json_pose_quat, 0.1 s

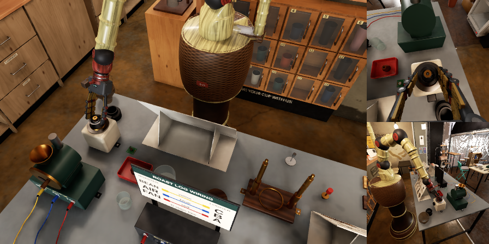R 585 -359 173, 50 -7 -86, -14 -99 0, 58. Camera 1122 297 1062, -57 -25 -78, -38 92 -2
{"arm": {"position": [0.585, -0.359, 0.173], "rotation": [0.016, 0.962, -0.069, 0.263], "gripper": 0.058}}

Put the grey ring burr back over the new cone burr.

{"arm": {"position": [0.585, -0.359, 0.168], "rotation": [0.016, 0.962, -0.069, 0.264], "gripper": 0.050}}
